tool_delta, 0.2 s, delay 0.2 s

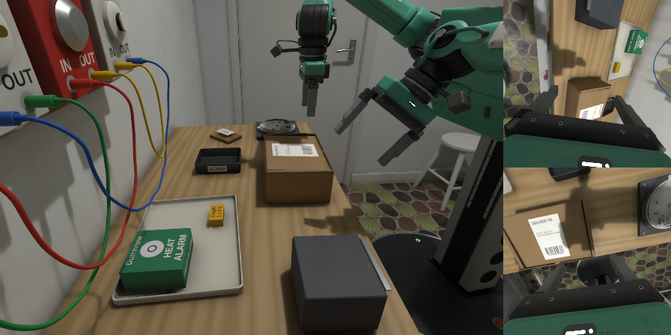R 148 230 754, -1 100 -1, 3 1 100, 87. L 214 234 508, -59 81 2, -81 -59 2, 110. Base. Camera 1245, -2 48 88, 100 3 0

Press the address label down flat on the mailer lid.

R494562475499500500523 L500500500500500500501 B500500500
